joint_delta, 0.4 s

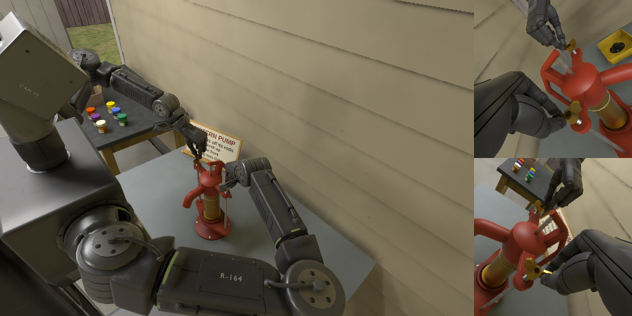R joints 80 53 -84 122 85 -46 -2, 439 -59 311, 5 13 -99, 33 93 14, 0, tips 14 33 104, 14 46 105, 5 38 53, -9 36 47, -19 36 43. L joints 113 60 -123 126 94 -28 -4, 436 116 311, 6 -13 -99, -43 89 -14, 0, tips 14 -32 104, 15 -44 106, 5 -38 53, -9 -36 47, -18 -35 43. Torso joints 804. Base. Camera 83 -470 893, 51 56 -66, 76 -65 4

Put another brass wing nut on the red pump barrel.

R495501498500495503499501t502509497i501492497m500500500r500500500l500500500 L494499497499493505502501t502491497i501508498m500500500r500500500l500500500 B500500500
